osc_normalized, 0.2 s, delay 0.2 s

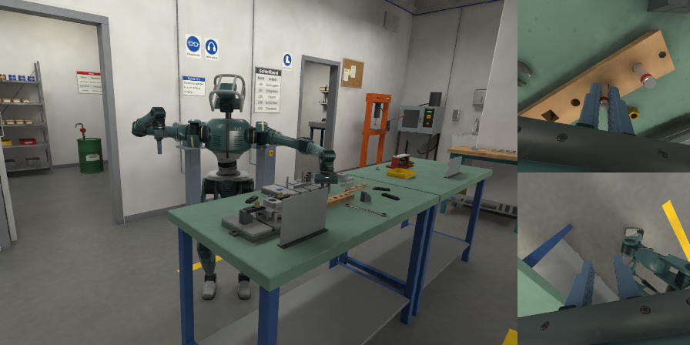R 317 -362 223, 0 0 -100, -97 -24 0, 26. L 548 508 50, 0 1 -100, -13 -99 -1, 11. Base. Camera 1966 80 502, -97 6 -23, 6 100 3

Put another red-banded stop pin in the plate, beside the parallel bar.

[0.000, 0.000, 0.000, 0.000, 0.000, 0.000, 0.52, -0.003, 0.002, 0.075, 0.000, 0.000, 0.000, 1.00, 0.000, 0.000, 0.000]
